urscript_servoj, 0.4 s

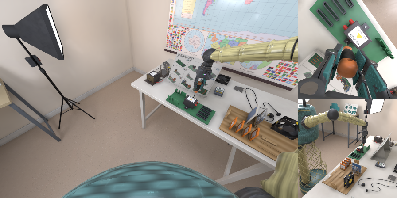R joints 128 49 35 96 -68 -64 -137, 771 -413 199, 2 -1 -100, 21 98 0, 31. Torso joints 800. Camera 131 -6 730, 70 -4 -72, -5 -100 0
servoj([2.2345, 0.8590, 0.6025, 1.6830, -1.1834, -1.1187, -2.3949])
rq_move(184)
set_torso([0.800])

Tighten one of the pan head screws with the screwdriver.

servoj([2.2438, 0.8335, 0.5663, 1.6759, -1.1571, -1.0996, -2.1406])
rq_move(206)
